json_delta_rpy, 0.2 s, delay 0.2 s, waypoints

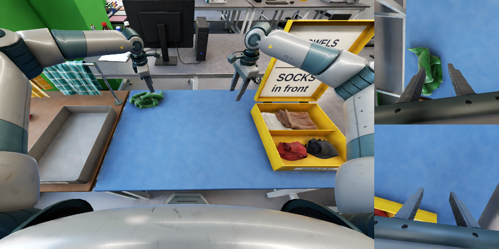R 640 -250 216, 0 0 -100, 99 17 0, 66. L 736 210 189, 20 -2 -98, -94 -27 -18, 56. Base. Head 0 54. Camera 130 0 655, 58 0 -82, 0 -100 0

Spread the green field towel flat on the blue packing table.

{"right": {"position": {"x": 0.0, "y": 0.9, "z": 0.2}}, "left": {"position": {"x": 16.0, "y": -2.0, "z": -9.2}, "rotation": {"roll": -3.1, "pitch": -1.2, "yaw": 10.5}}, "base": {"forward": 0.0, "left": -0.1, "turn_left": 0.0}}
